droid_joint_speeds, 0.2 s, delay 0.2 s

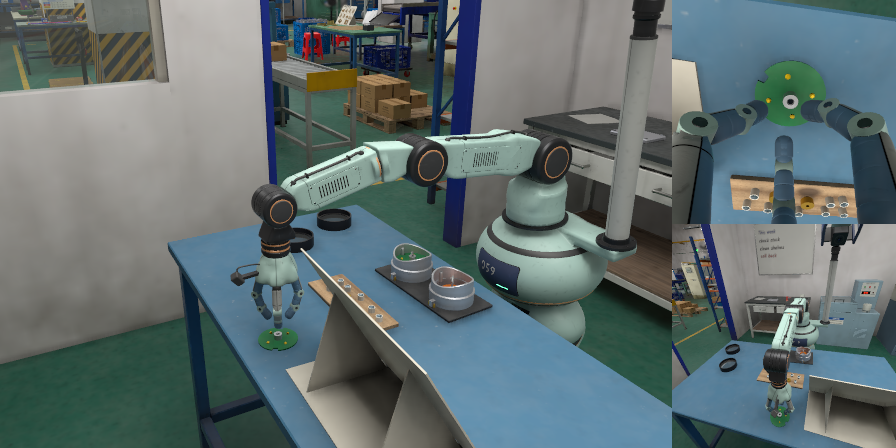R joints 0 72 26 1 76 114, 711 0 65, 1 1 -100, -41 -91 -1, 34, tips 0 -25 147, 22 13 147, -21 12 147. Torso joints 312. Base. Camera 1130 1027 749, -44 -81 -39, -88 48 0

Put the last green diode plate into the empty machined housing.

[0.02, 0.08, -0.03, 0.00, -0.04, 0.34, 0.78, 0.000, 0.010, 0.000, -0.004, -0.005, 0.000, 0.005, -0.004, 0.000, 0.000, 0.000, 0.000, 0.00]
